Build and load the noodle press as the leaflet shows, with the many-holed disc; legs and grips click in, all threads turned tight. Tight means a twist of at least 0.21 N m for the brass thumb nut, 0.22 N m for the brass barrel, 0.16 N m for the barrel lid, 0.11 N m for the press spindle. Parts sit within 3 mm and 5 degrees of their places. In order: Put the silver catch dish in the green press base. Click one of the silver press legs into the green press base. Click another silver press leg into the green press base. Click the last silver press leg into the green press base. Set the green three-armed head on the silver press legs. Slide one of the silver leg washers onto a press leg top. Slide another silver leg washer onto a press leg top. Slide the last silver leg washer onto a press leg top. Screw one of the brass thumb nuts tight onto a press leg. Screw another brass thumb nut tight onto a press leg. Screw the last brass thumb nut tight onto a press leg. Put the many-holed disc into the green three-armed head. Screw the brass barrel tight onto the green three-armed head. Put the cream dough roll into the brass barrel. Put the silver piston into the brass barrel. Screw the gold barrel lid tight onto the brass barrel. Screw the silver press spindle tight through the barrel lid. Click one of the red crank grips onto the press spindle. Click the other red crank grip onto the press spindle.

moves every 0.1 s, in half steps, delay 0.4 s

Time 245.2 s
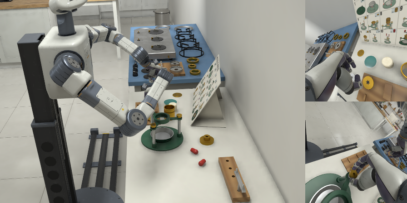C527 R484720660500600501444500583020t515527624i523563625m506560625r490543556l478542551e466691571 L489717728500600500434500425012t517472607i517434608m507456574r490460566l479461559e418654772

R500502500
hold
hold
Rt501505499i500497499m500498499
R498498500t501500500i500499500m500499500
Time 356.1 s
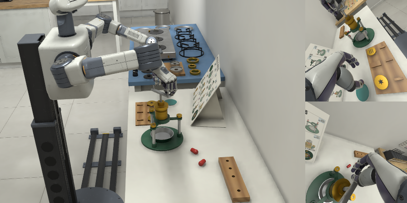C527 R506691637500600501589500454004t515538624i524556626m506557626r490540566l479539560e486618570 L490716728500600500469500595046t515483624i524423626m507423625r490460566l478461559e413641775

R496500496
R495500491
R495500489
R495500489
R493500489
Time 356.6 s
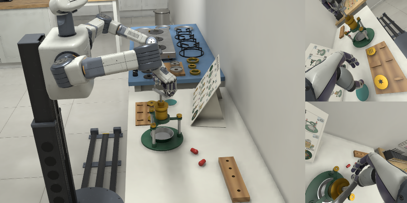C527 R506691637500600500589500454003t515538624i524556626m506556625r490540566l479539560e486618569 L490716728500600500469500595046t515483624i524423626m507423625r490460566l478461560e413641775

R491500491
R491500493
R491500493t499499500
R491500493
R491500493
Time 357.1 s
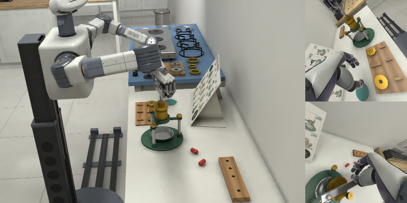C527 R504691634500600500589500454003t515538624i524556626m506556625r490540566l479539560e485618567 L490716728500600500469500595046t515483624i524423626m507423625r490460566l478461560e413641775

R491500493
R488500495t498498501
R488500495
R488500495t497496501
R486502497
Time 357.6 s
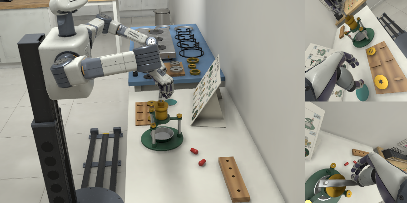C527 R502691632500600500589500454002t516539624i524556626m506556625r490540566l479539560e485618565 L490716728500600500469500595046t515483624i524423626m507423625r490460566l478461560e413641775

R484502496t496494501
R484502496498498500500t496493502
R484502498t495491502
R498500500500500500500t495490502
Rt494489502
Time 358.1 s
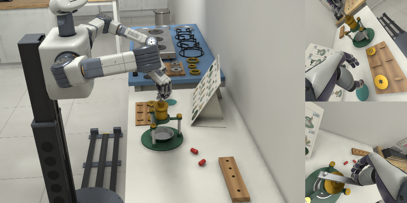C527 R500691631500600500589500454000t517542624i524556626m506556625r490540566l479539560e485618564 L490716728500600500469500595046t515483624i524423626m507423625r490460566l478461560e413641775

Rt495490502
hold
hold
hold
R496502502t496492502
